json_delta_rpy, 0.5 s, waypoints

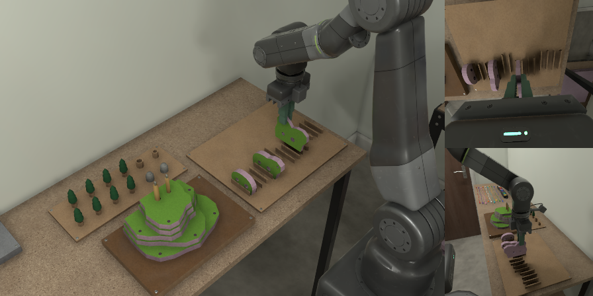R 488 -121 121, 0 0 -100, 1 -100 0, 9. Base. Camera -143 697 972, 53 -50 -68, -69 -72 -1

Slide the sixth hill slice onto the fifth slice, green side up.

{"arm": {"position": {"x": 0.5, "y": 35.5, "z": 57.8}, "rotation": {"roll": 5.4, "pitch": -12.7, "yaw": -8.9}, "grip": 0.07}}
